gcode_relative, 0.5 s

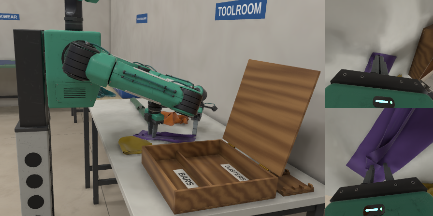R 421 78 869, -4 13 -99, 31 -94 -14, 27. L 629 23 882, -23 -41 -88, -30 -83 47, 2. Base. Camera 42 -1366 1378, 28 93 -24, 96 -28 4

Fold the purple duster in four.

T1 G91 G1 X-1.1 Y3.6 Z-1.6 A0.0 B-0.4 C0.0 S14.3
T2 G91 G1 X0.0 Y0.0 Z0.0 A0.0 B0.0 C0.0 S0.0
